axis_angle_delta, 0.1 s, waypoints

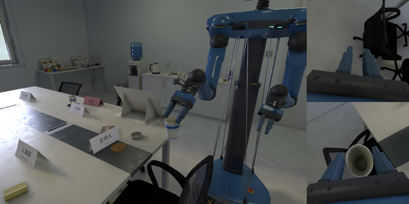R 710 -287 306, 64 -28 -72, -40 -92 0, 64. L 433 87 206, 60 -22 -76, -8 -97 22, 26. Base. Camera 1356 -41 614, -84 -44 -33, -46 89 0

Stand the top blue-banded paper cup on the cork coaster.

right position: -0.1 0.0 0.0; rotation: 0.52 0.78 0.34 0.4; gripper: 6.3
left position: 0.0 -0.1 0.0; rotation: -0.79 0.48 0.39 0.7
base: 2.2 1.2 0.0
